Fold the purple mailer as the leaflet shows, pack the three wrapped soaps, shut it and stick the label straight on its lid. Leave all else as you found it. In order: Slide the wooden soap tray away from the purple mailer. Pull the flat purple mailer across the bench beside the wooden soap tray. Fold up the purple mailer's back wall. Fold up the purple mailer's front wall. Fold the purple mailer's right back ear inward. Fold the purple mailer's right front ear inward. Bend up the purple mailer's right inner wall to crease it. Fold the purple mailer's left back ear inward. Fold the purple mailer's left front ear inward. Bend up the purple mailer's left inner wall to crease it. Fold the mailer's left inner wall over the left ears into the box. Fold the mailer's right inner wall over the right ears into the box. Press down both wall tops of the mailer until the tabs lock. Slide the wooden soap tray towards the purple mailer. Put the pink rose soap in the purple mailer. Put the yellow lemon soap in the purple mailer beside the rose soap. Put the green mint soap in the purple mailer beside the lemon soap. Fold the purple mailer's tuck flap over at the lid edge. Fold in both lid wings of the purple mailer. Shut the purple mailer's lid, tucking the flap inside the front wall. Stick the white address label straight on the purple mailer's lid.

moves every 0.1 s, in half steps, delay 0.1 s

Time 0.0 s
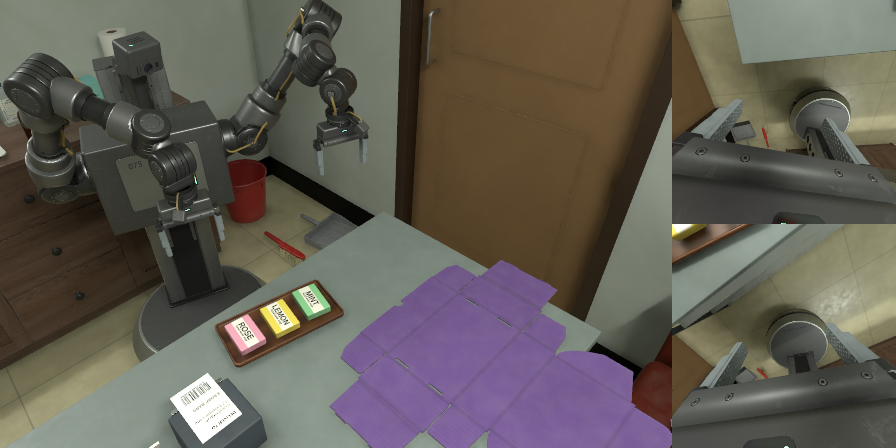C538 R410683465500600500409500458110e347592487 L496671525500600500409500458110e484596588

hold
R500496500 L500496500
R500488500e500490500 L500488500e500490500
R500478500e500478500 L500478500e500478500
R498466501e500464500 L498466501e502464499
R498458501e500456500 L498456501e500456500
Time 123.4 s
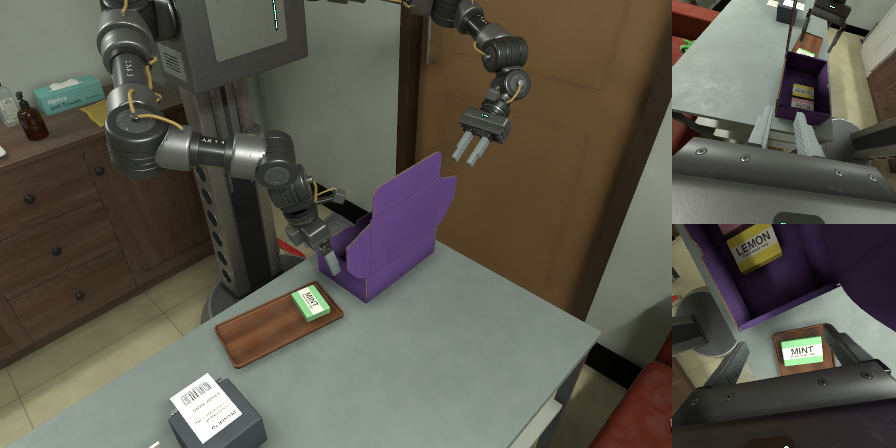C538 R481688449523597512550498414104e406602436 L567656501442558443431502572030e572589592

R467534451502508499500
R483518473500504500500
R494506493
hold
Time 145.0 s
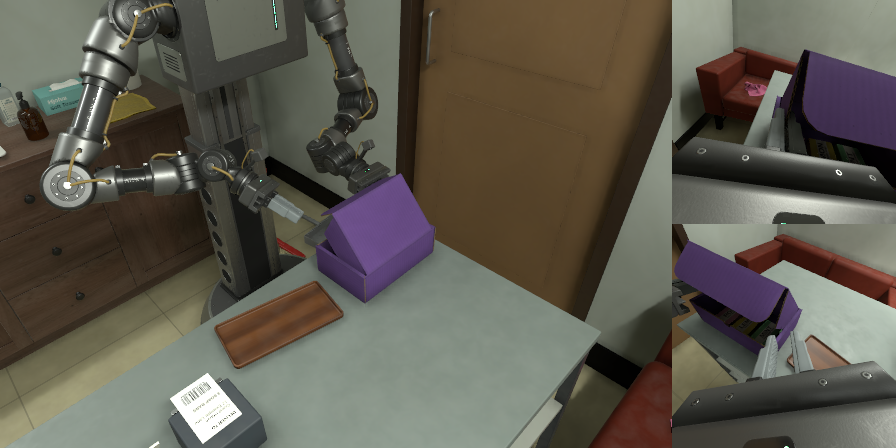C538 R472667469582550472489464407020e356631456 L531682501568518429428498431003e509663605

hold
hold
hold
hold
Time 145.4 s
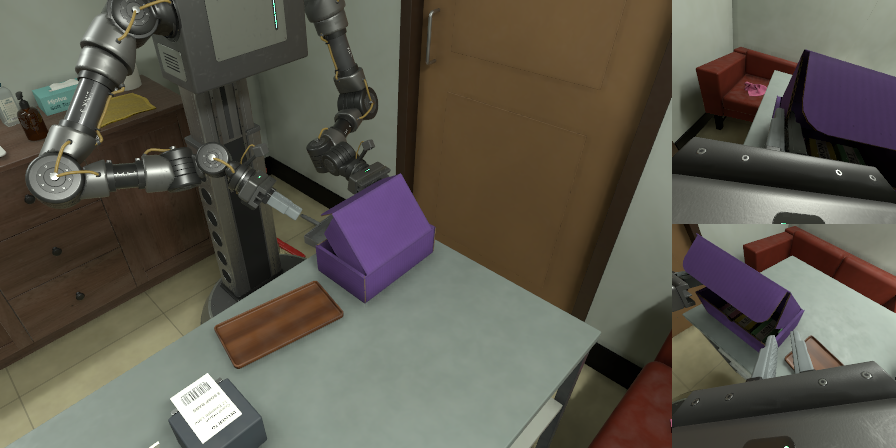C538 R471666468581553474493464407020e356629454 L531682501568518429428498431003e509663604

hold
R502502499
hold
R502500499
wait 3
R504486501496488509500e515456461
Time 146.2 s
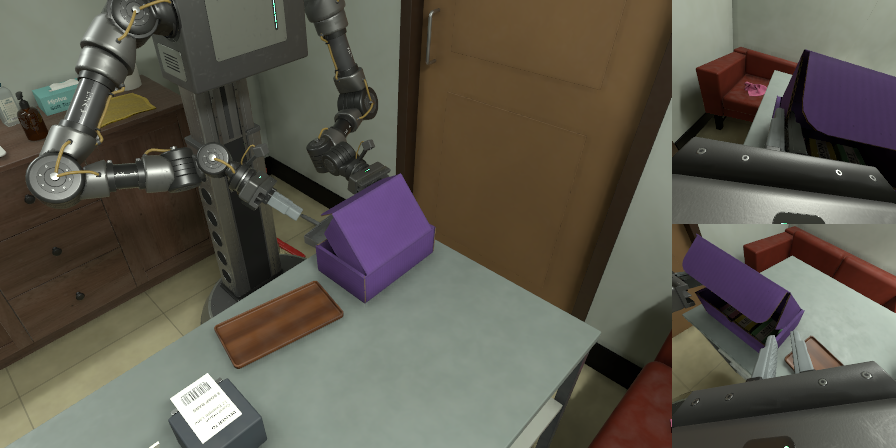C538 R472666468581553474493464407020e356629454 L531682501568518429428498431003e509663604

R506472500495474520540e533412427
R516466500494468526540e562388413
R524474504498470532540
R543480514501472535540
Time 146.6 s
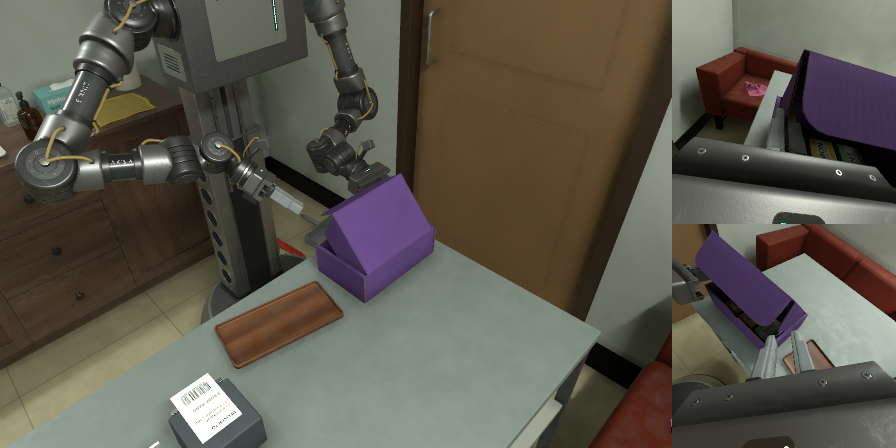C538 R474661469577561485513462408035e367611439 L531682500568518429428498431003e510663605

R558486516501476537500
R565488518502476539500
R567488520502476539500
R568488522502476539500
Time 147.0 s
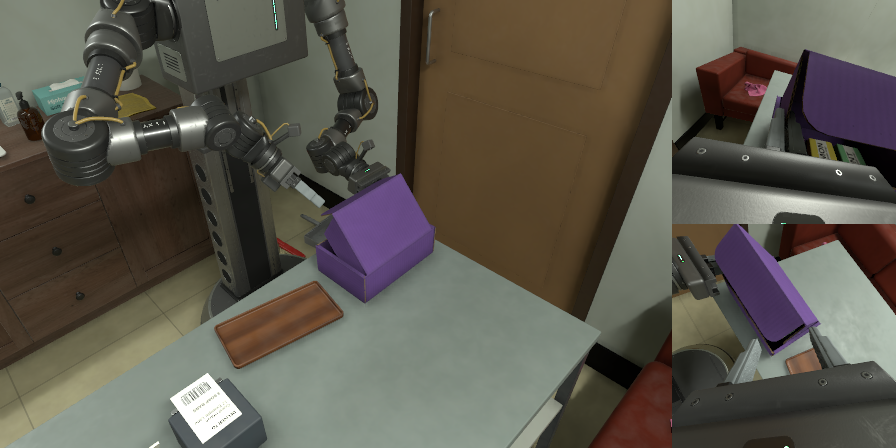C538 R485658472562578498537469413068e398595433 L531682501568518429428498431003e509663604

R566492524502478539496
R562502523502478539500
R555516521503478536494
R543536514504480530500
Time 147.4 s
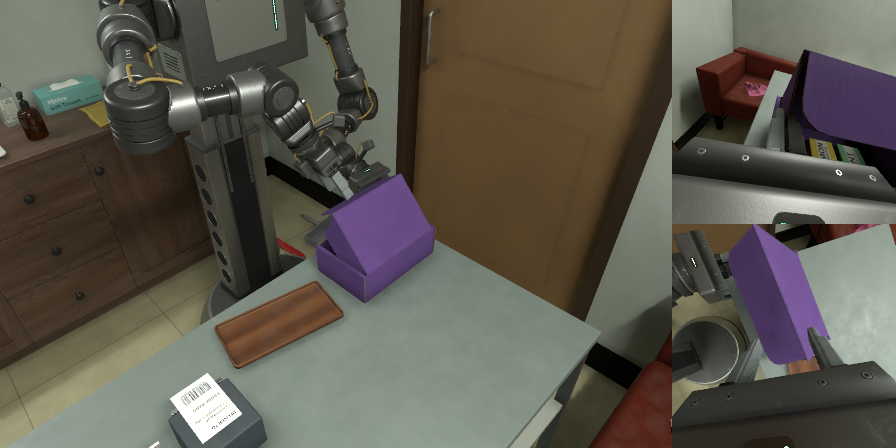C538 R498658477539592507557482420059e424586439 L531682501568518429428498431003e509663604

R531548508502484522500 L500502500501500502518
R518540504500490515500
R509522504500494508500 L495500503
L473490530e468512535
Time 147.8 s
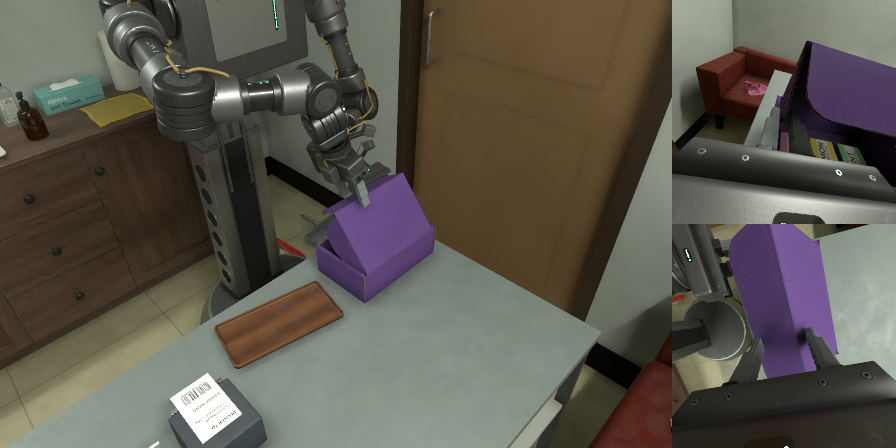C538 R504665478524596512566492426058e434587444 L531683501568519429428497431021e509663605

L449484559e433520569
L447484567e428518579
L463486557501502498500e449508567
L487492538510512497500e500496556
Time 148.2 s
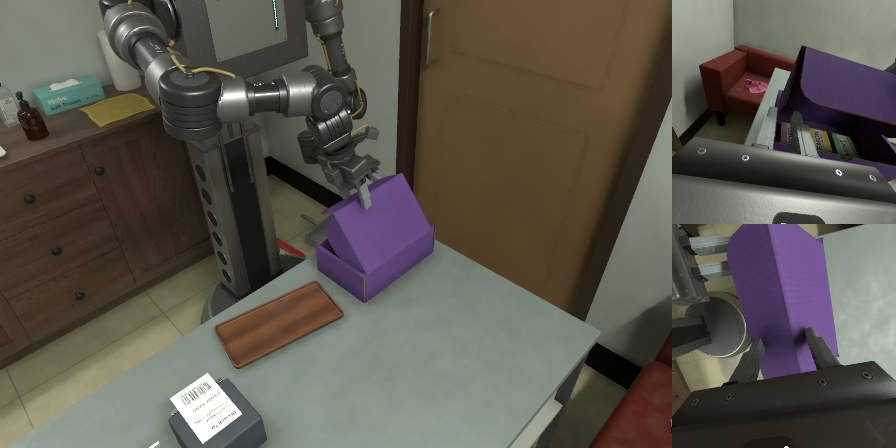C538 R504666479524596512567493426058e434587444 L523680511567519429428497431021e498666618

L506496523520522497500
L515498519526528497500
L515500519526528497500
L511500520526530497500
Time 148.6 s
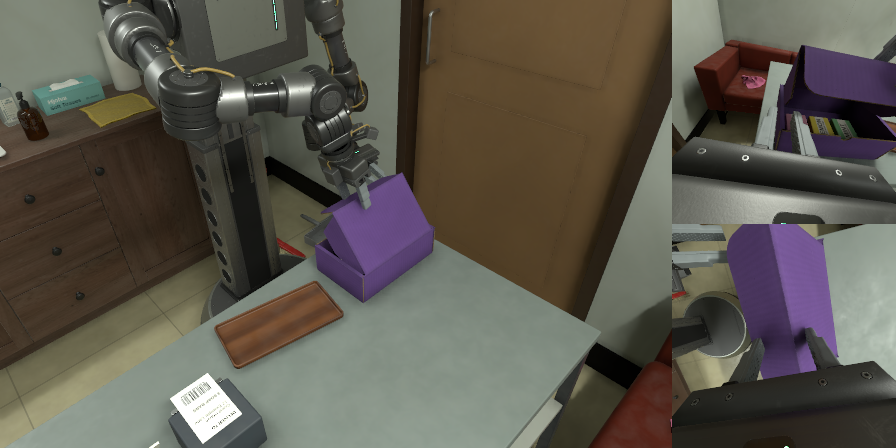C538 R504666479524596512567493426058e434587444 L524679516557529423418507443021e509662628

L513498517528530497500
L512496515528530497500
L514496513528530497530
L515496511528530497500
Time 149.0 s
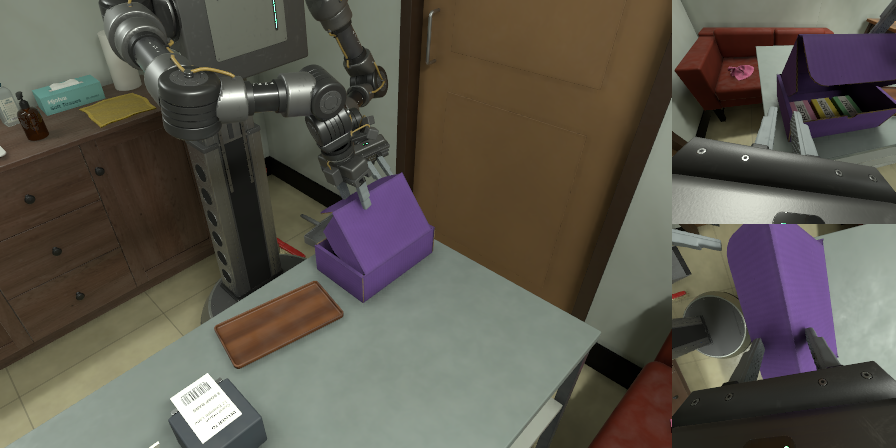C538 R504666479524596512567493426058e434587444 L526679519541543419409518463021e526653634

L517492510526530497500
L517490508526530497500
L516490504528530497500
L516492500528530497500
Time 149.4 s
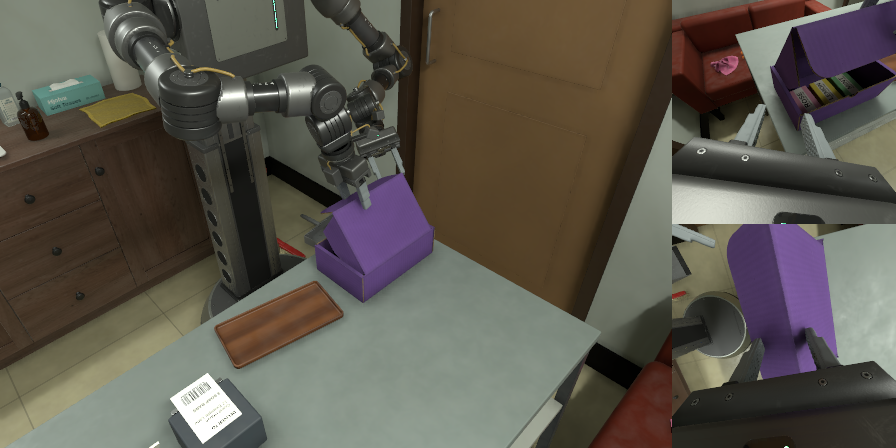C538 R504666479524596512567493426058e434587444 L529678521526556422404525486051e546638634

L518494497528532497500
L518498491527532501500
L518504483526534504500e563422434
L518510473524534506500
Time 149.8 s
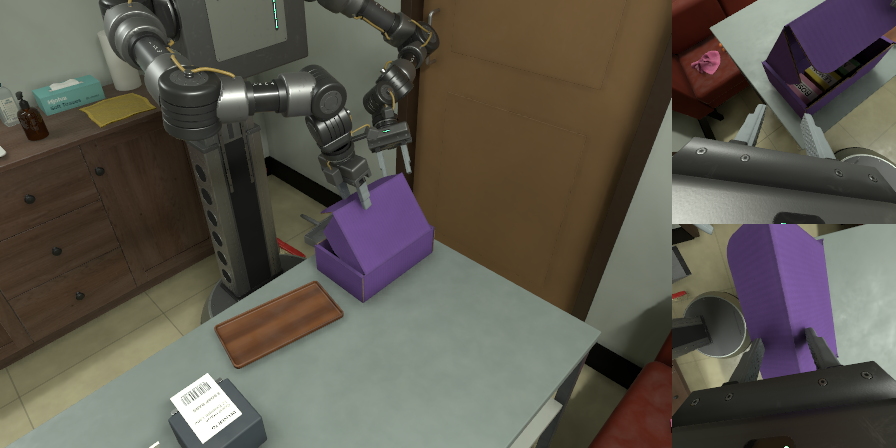C538 R504666479524596512567493426058e434587444 L533676520511569429405528512051e562621625

L516514467524534506500
L515512463522534507500
L513512463522534507500
L511514464522534507500
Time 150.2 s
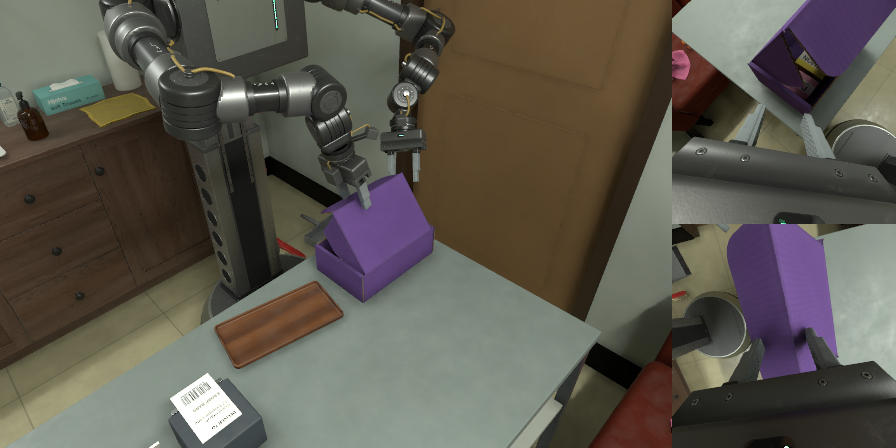C538 R504666479524596512567493426058e434587444 L536679514493580440410521537051e567614611

L509516464522534505500
L503518464522534505500
L495518466522534505500
L490520470522532505500
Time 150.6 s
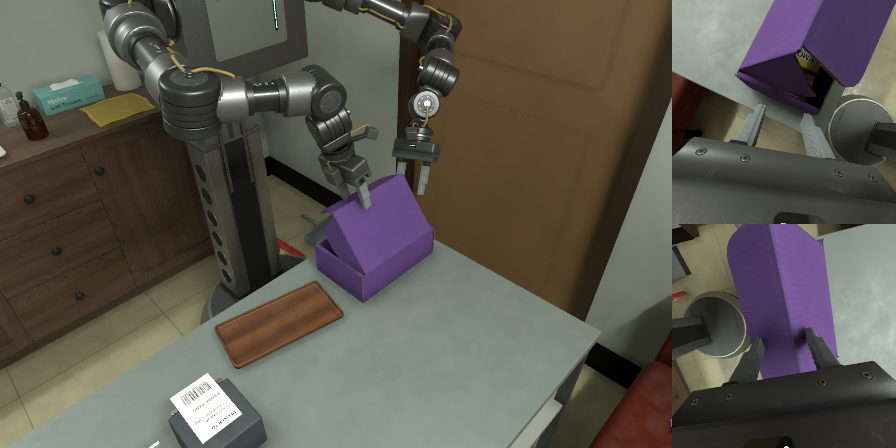C538 R504666479524596512567493426058e434587444 L538682506478587456421510560051e566610593

L489518474518528504500
L491512482513520503500
L494506491506510500500
L498502499502504499500
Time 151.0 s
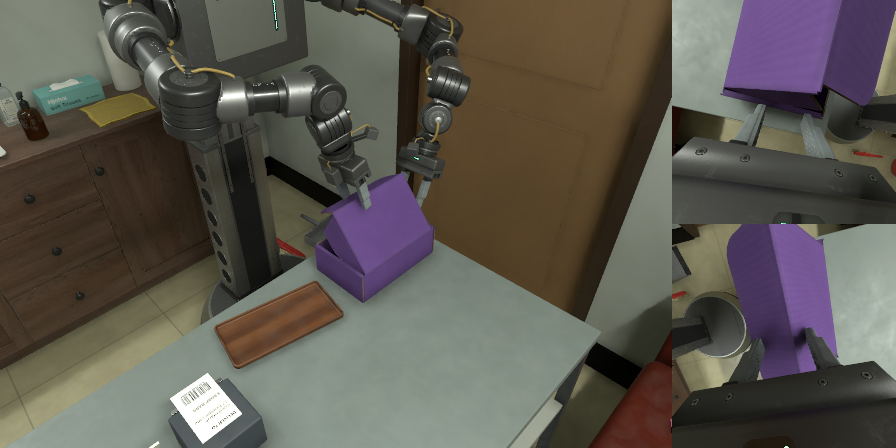C538 R504666479524596512567493426058e434587444 L536685502469590471432500573051e563608581

hold
L500500500
hold
hold
hold
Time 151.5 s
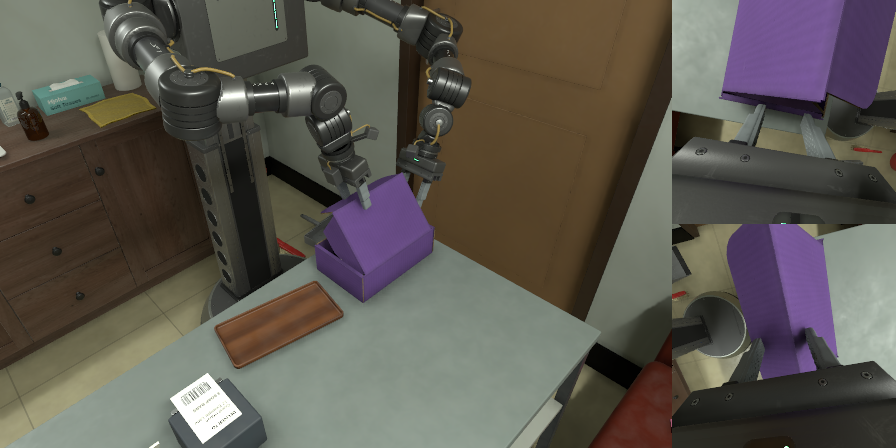C538 R504666479524596512567493426059e434587444 L536686502469591471433500574051e563608580

hold
R498500501
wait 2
R498502501500500500496 L498512499
L496526499500502500500
R498504499500502500500 L496530499
R498508499500502500503 L500524500
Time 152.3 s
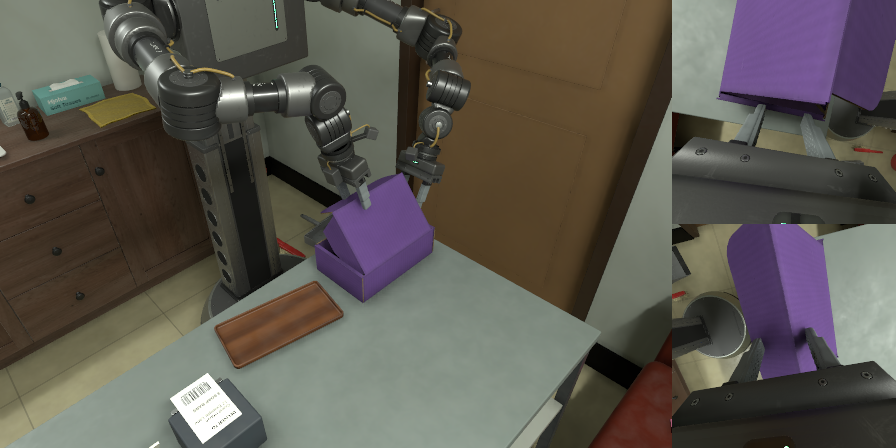C538 R504666479524596512567492426055e434587444 L535689502468591472433500575051e562610580

R498528499495502495500e494516500
R498550501489500490500e492530502
R499554498483500484495e488534501 L500504500
R501546498479500483496e488534501
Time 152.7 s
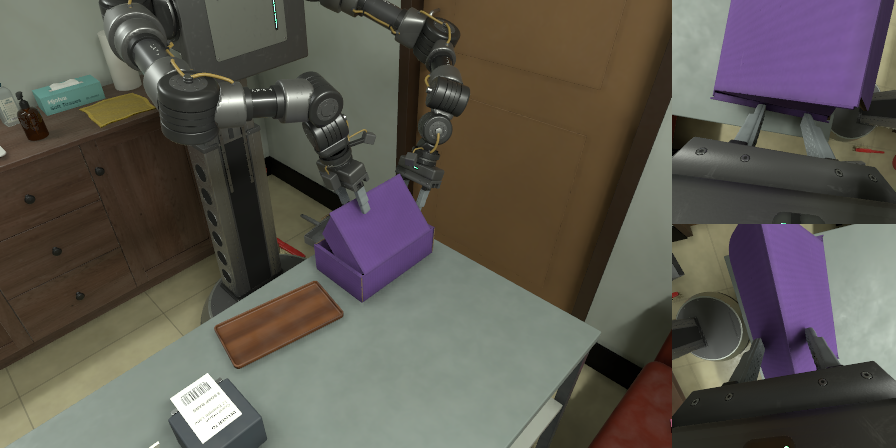C538 R503672479528596507566486426058e432592444 L535691501468590471433500575050e562610579

R501538498481500482500
R499538502486500487500
R493534506500500500500
R490528511511500512505
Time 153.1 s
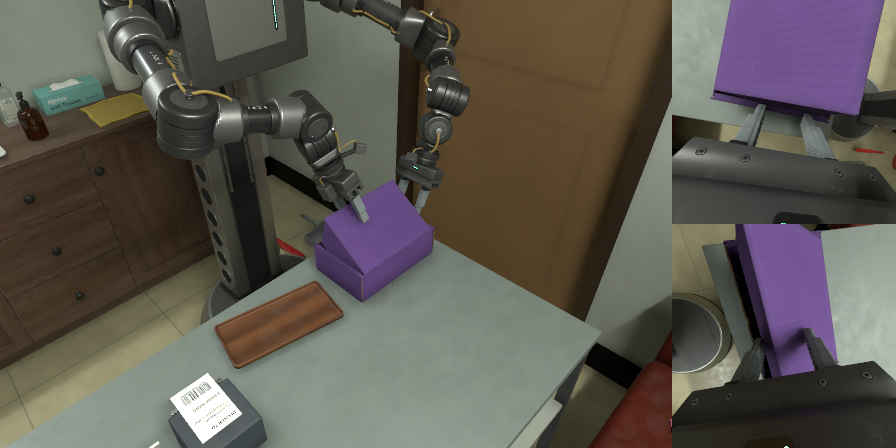C538 R503679479538592496564471429055e430598445 L535691501468590471433500575050e562610579

R492520508519500518500
R494514508521500517500
R495512505521500517500
R494510508519500518530
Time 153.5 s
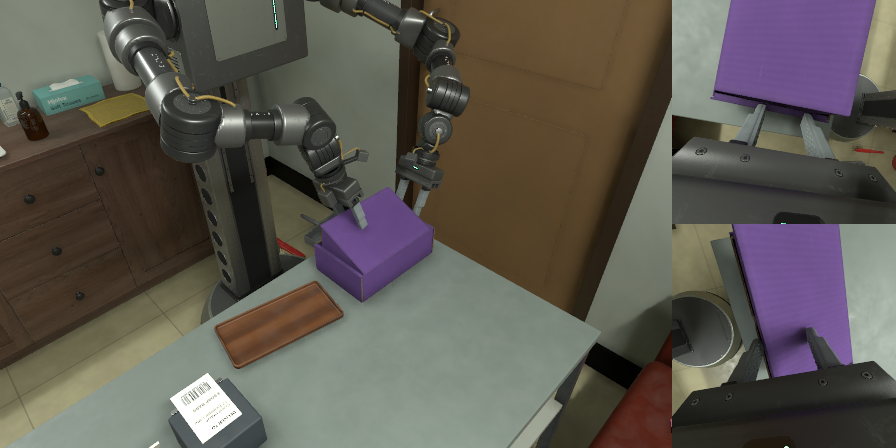C538 R501683481528596507566486426060e432598446 L535691501468590471433500575051e562610579

R487508514512500513500
R483510521
R489518513502500501500
R497528503
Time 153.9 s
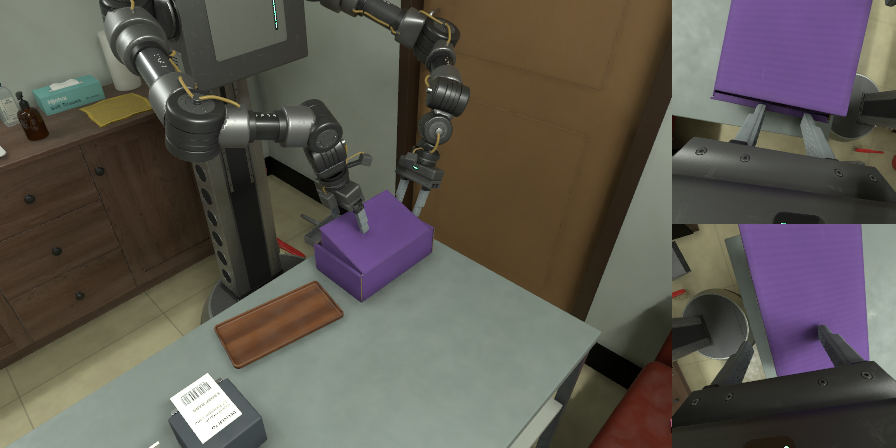C538 R499684484522597514567496426091e432600447 L535691501468590472433500575051e562610579

R505530495
R508530492
R506524492
R503518495
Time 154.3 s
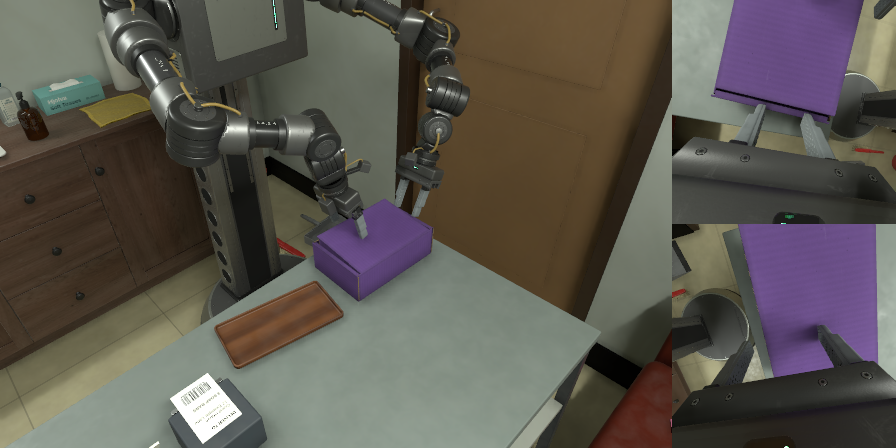C538 R499690483522597515567496426090e432603448 L535691502468590471433500575051e562610579

hold
R501502498 L502498501501500498480
R501484498 L509466512501498496500
R501462498500500500460e504470491 L516428523500498494500
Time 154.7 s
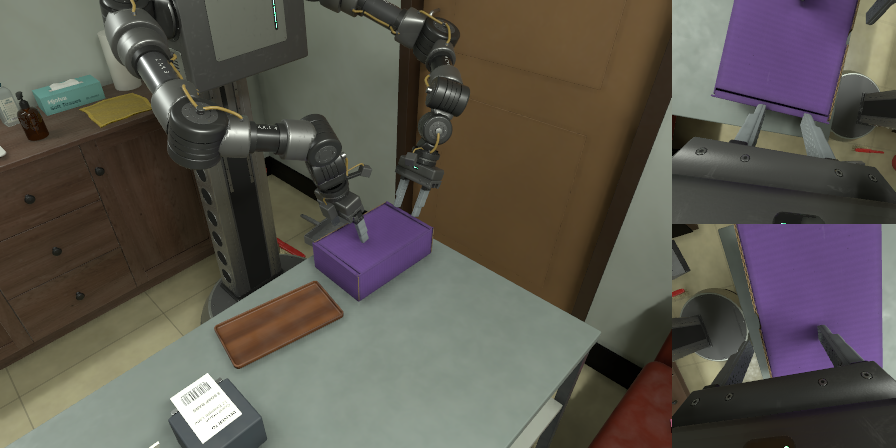C538 R499691483522597515567496426090e432603448 L535691502469591472433500575044e562609580

R502444499500500500460 L524412535500496492500
R501440502500500500460 L525420541500496492500e533446539
R499456502 L518446530e522462529
R500476500500500500460 L510472516501498498500
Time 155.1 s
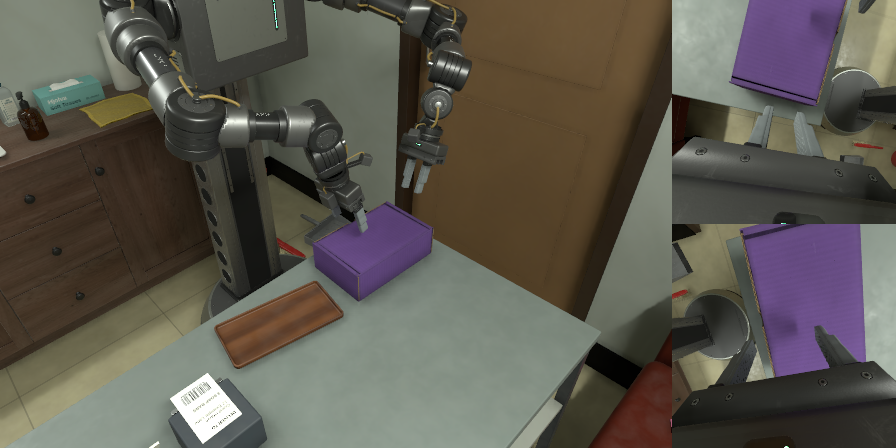C538 R500680483522596515567496425068e433596445 L540675509475592471431504573031e569600588

R499492498500500500470 L503492503
L502498499
hold
hold
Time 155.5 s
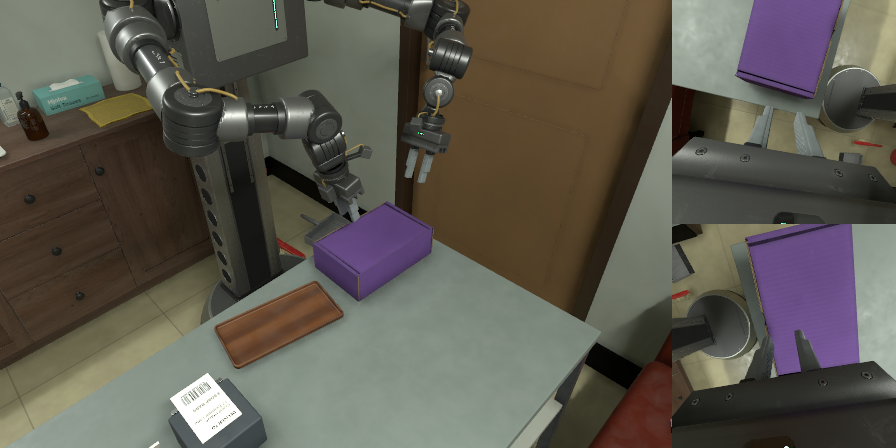C538 R500679482522596515567496425031e433595445 L541673510475593471431504572031e569599588

hold
hold
hold
R485502481507512494500
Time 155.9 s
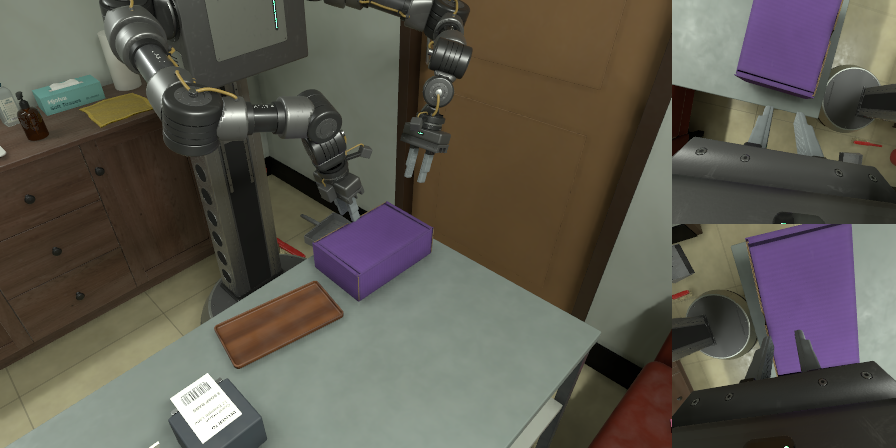C538 R500678483522596514567496425031e433595445 L541673510475593471431504572031e569599588

R468502465516526490500
R457502453521532484500
R457500453521532484500
R459500453519532485500
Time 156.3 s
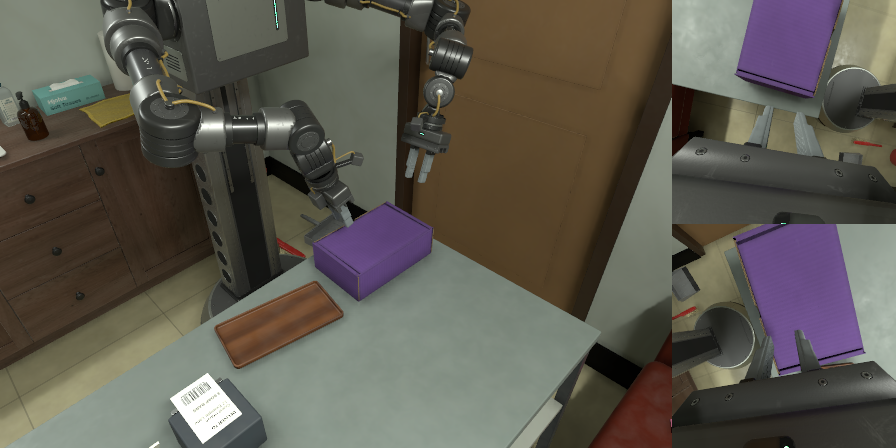C538 R494679476532593520553500415031e415600438 L541673510475593471431504572031e569599588

R461500454519532485500
R462502456521532484500
R462502456521532484500
R459502455519532485500e402514497
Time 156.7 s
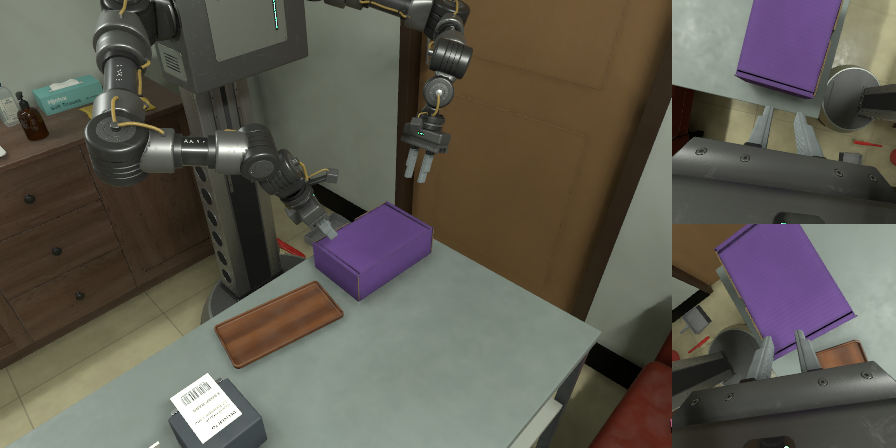C538 R486679467546586523533508406031e394605435 L541673510475593471431504572031e569599588

R459502453519532485500e403510501
R459500455521532484500e406510506
R462500456521532484500
R460502457519532485500
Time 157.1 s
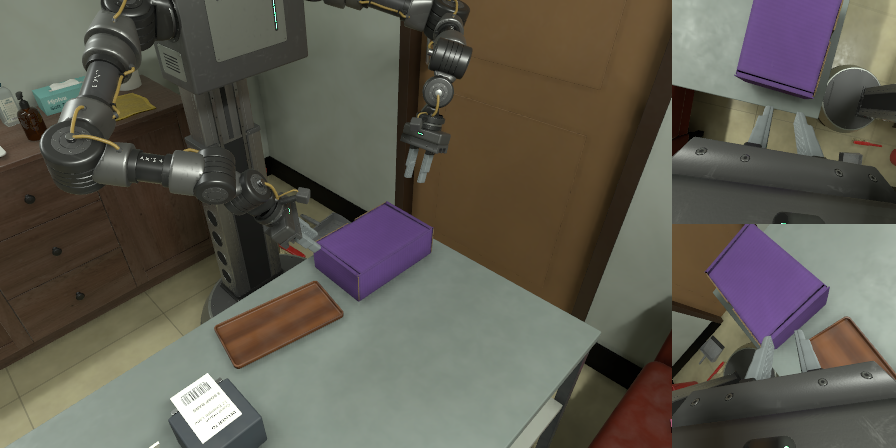C538 R478679458559577522513518403031e376607436 L541673510475593471431504572031e569599588

R459502455518532483500
R459502453520532482500
R461500454521532484500
R461500454519532485500
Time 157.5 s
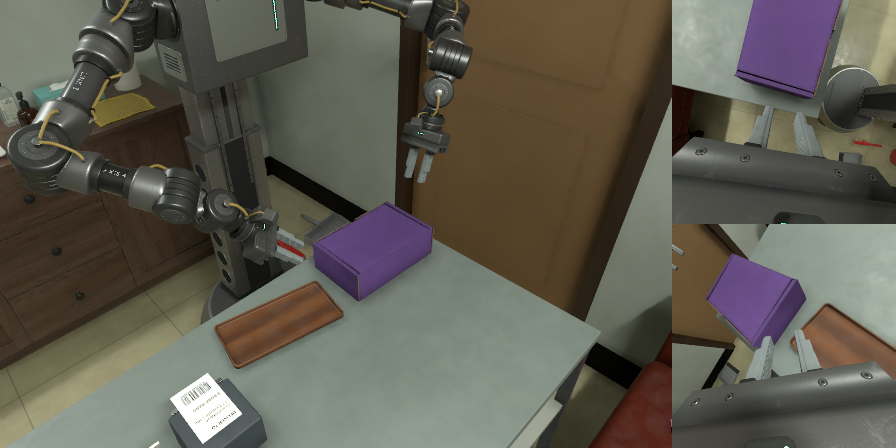C538 R470680448572567518494531405031e361608440 L541673510475593471431504572031e569599588

R461500454519534485500
R461502454519532485500
R460502457521532484500
R459502455518532483500
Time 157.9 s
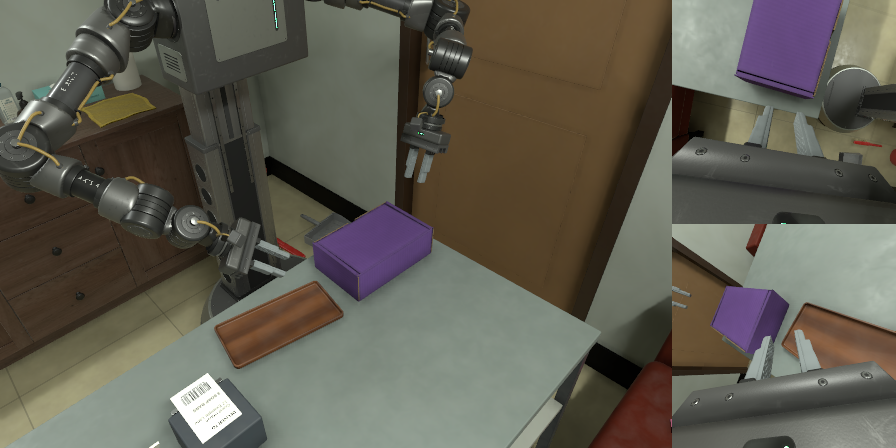C538 R462680439581558509477545414031e350609444 L541673510475593471431504572031e569599588

R459502455519532485500e463500518
R462500456519532485500e469500516
R461500454519534485500e472504518
R462500456519532485500e472508520
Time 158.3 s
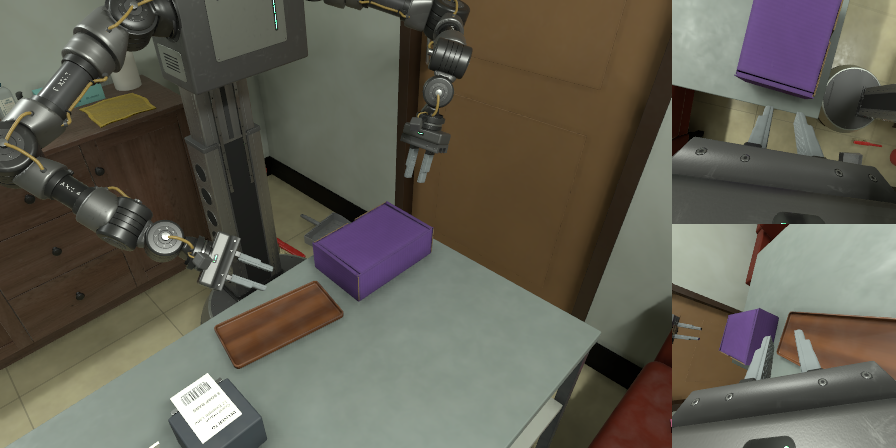C538 R454680430588548497465559427031e343610448 L541673510475593471431504572031e569599588

R461502454519532485500e477506516
R461502454519532485500
R461502454521534484500
R461500454520532482500
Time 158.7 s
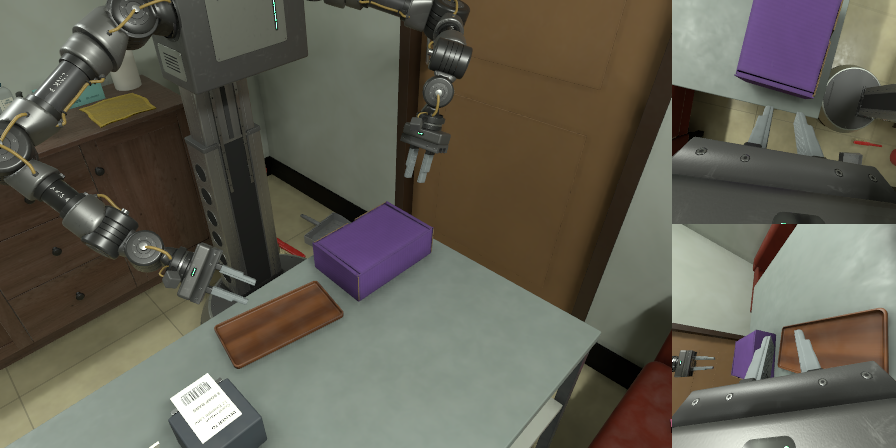C538 R446680421590540483457572445031e339611451 L541673510475593471431504572031e569599588

R462500456518532483500
R460502457519532485500
R461502454519534485500
R461500452519534485500
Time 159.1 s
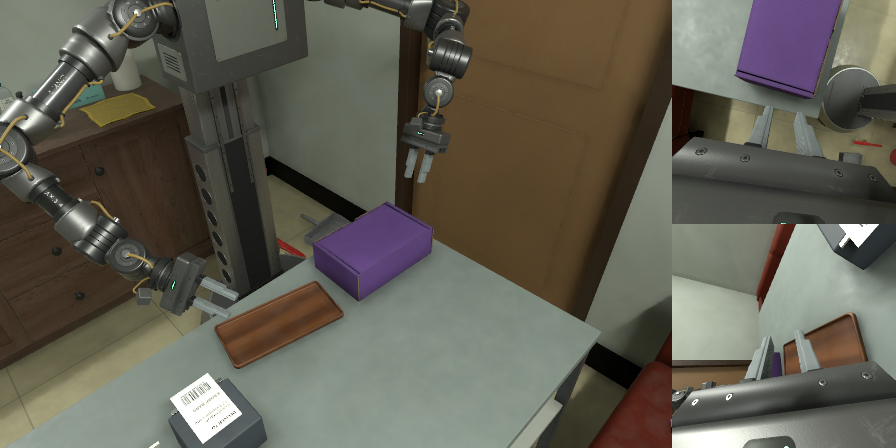C538 R438680412588534468456583466031e336613454 L541673510475593471431504572031e569599588

R462500456519532485500
R461500454519532485500
R461502454519532485500
R461502454519532485500
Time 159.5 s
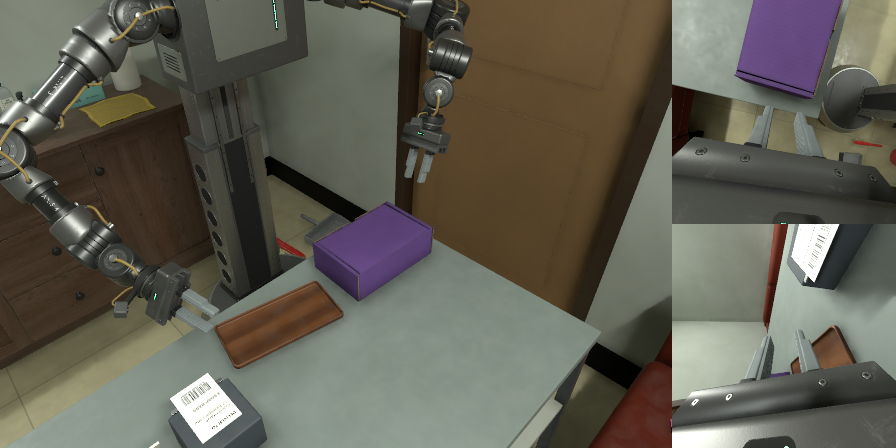C538 R431681403583530453459590487031e334615457 L541673510475593471431504572031e569599588

R459500455519534485500
R460500457519532485500e499502502
R462500456519532485500
R464500456517530487500
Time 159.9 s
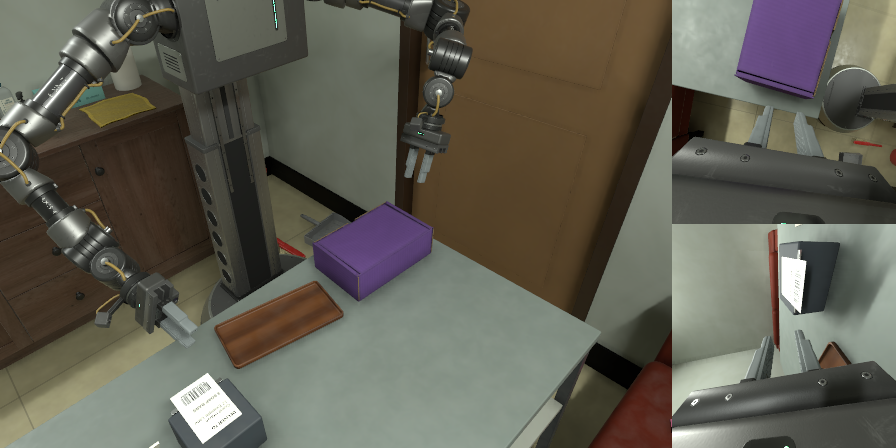C538 R423681393574529439469595508031e333616458 L541673510475593471431504572031e569599588

R467502461517528487500
R476502473512520491500
R488500487505510497500
R495500495502504499500
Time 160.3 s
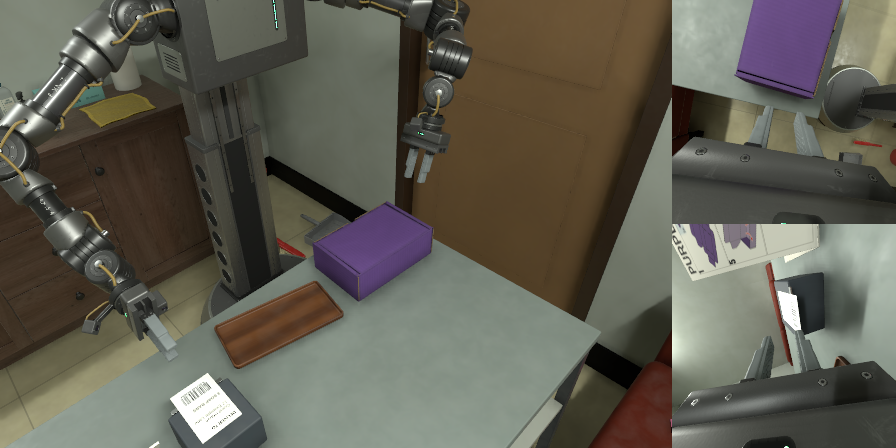C538 R417681387565530431479595522031e333616458 L541673510475593471431504572031e569599588

hold
hold
hold
R510534489492504492500
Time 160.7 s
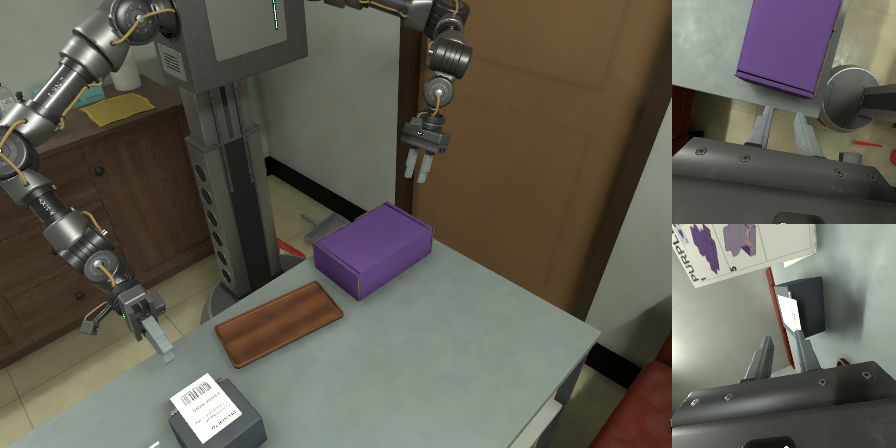C538 R417681386565531430479595522031e333616458 L541673510475593471431504572031e569599588

R519562478484506486500
R533562469486504487500
R539534459
R539512459e548536502
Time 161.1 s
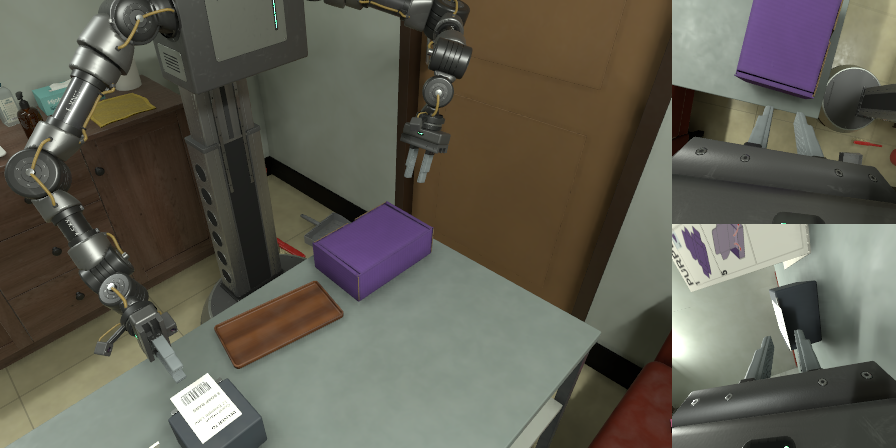C538 R422691380565520427487598515031e346632462 L541673510475593472431504572031e569599588

R531504467e534526504
R516500481e519514503
R506498492e508504500
hold
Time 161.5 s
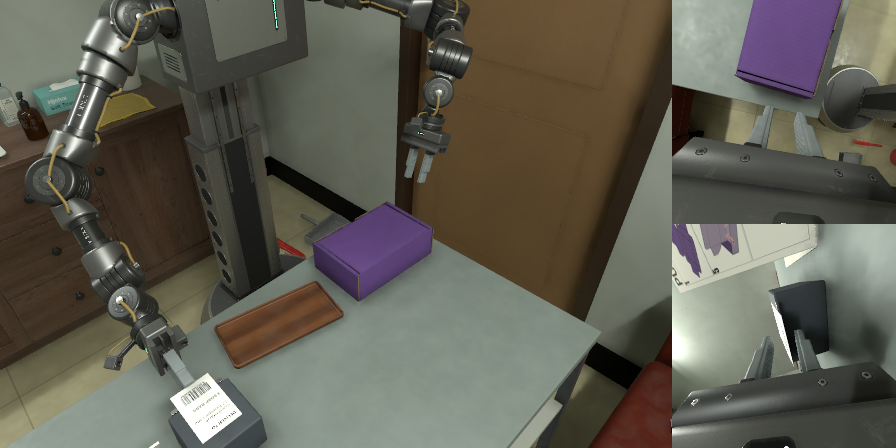C538 R426691376565520427487598515031e351635462 L541673510475593471431504572031e569599588

hold
hold
R500500500500500500495
hold
hold
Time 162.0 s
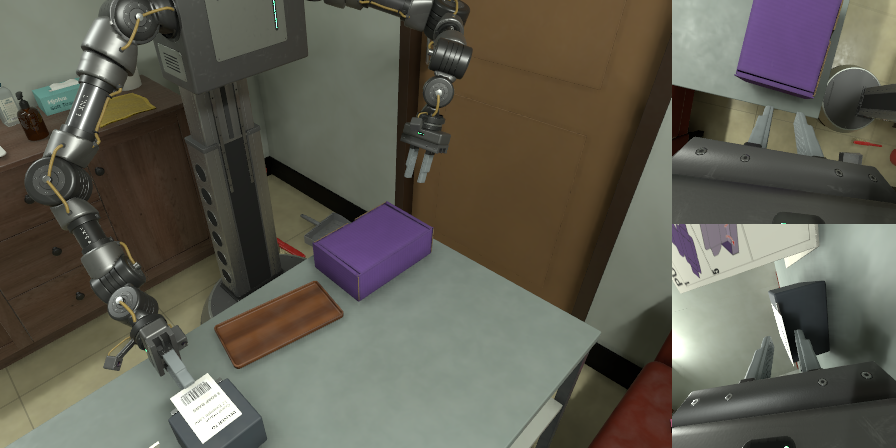C538 R426692375565520427486598515026e351635462 L541673510475593471431504572031e569599588

R500500500500500500495
hold
R501498502500500500495
hold
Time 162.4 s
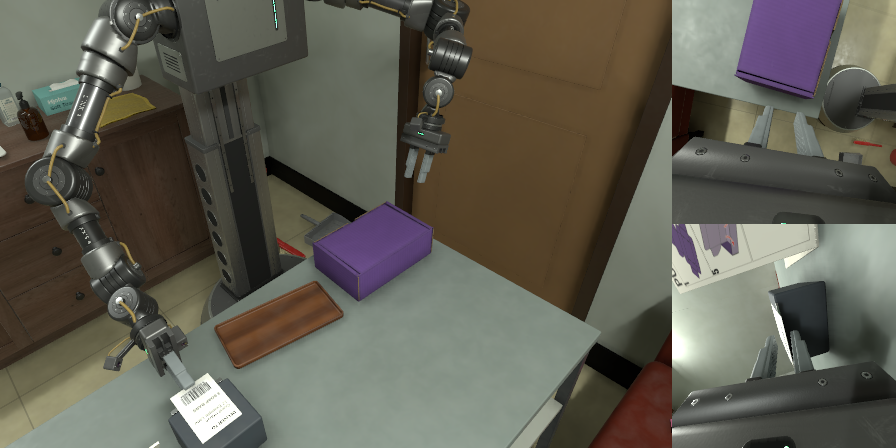C538 R426692375565520427487598515016e351635462 L541673510475593471431504572031e569599588

R498500501500500500495
hold
R500500500500500500497
hold
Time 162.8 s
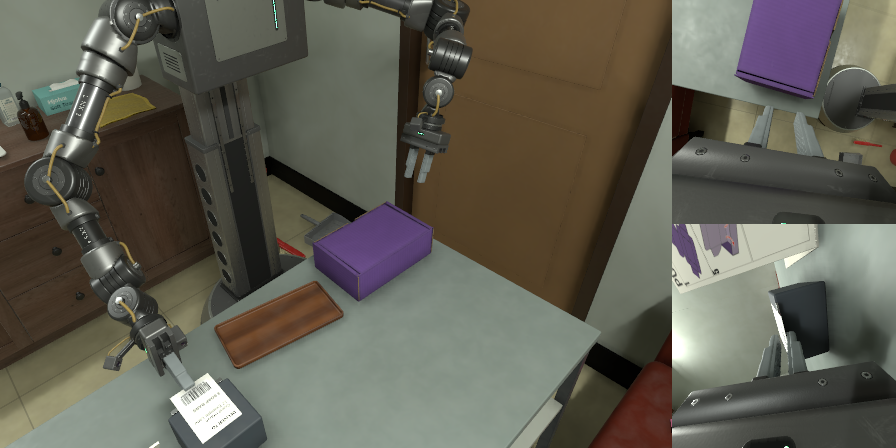C538 R426692375565520427487598515005e350635462 L541673510475593471431504572031e569599588

R500500500500500500497
hold
hold
R498502501 L496500493
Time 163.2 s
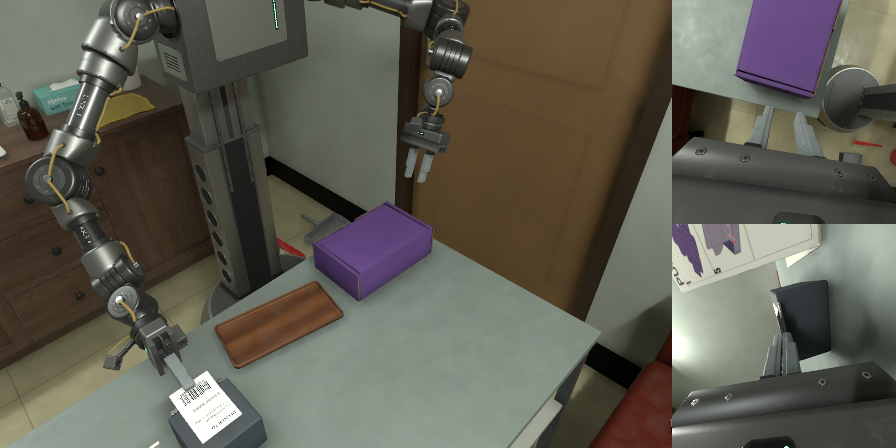C538 R426691375565520427487598515000e351635462 L541673510475593471431504572031e569599588

R499488502 L480498462502504499500
R497470505 L462496425502506499500
R492456508 L450494404504506499500
R488448509 L449496402503506497500
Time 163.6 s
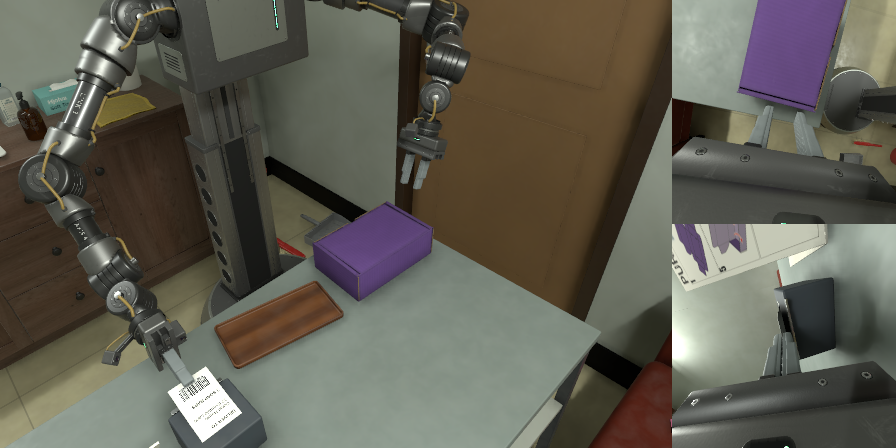C538 R426686376565521427486598515000e346632461 L535672498474593474433503574031e564599575

R485436514 L453496409503506497500
R490428525 L458496420
R521438548498500501500e466464495 L471496445502502499500
R554454573e488490501 L484498471
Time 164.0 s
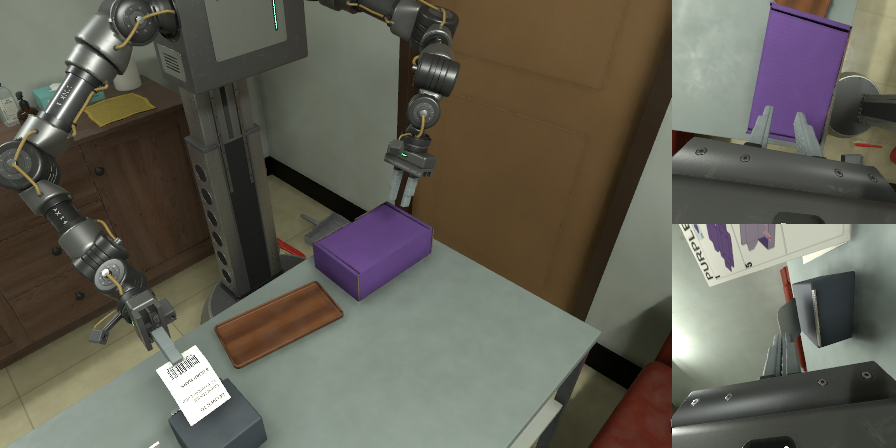C538 R425674381564521426486598515000e337623460 L526671482474594477436501576031e554597557

R576466586e506514507 L496500491499502498500
R579470589498502501500e516528512 L501500498
R577474589e525540516
R578478591e532550521
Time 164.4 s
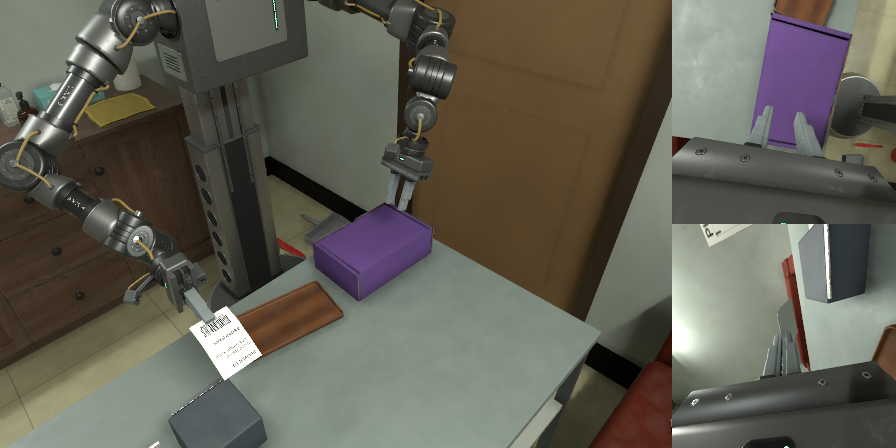C538 R440667399563520425486598515000e339628462 L526672480475594477436502577031e553596555

R578482591e542558526
R576484592e550564532
R576486592499502498500e558570541
R574490592e568574548
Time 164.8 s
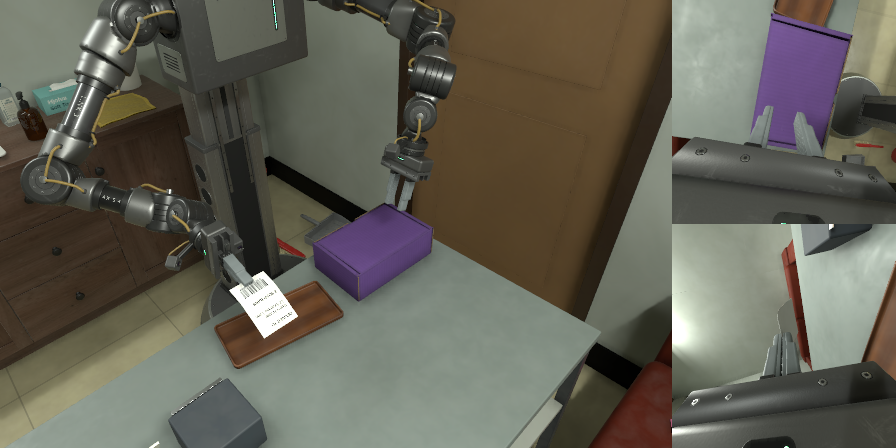C538 R455664417563520425486598515000e349640469 L526672480475594477436502577031e553596555

R574494594e574574555
R574498594e581572564
R572502593e583566573 L500498500
R574504594e587560579
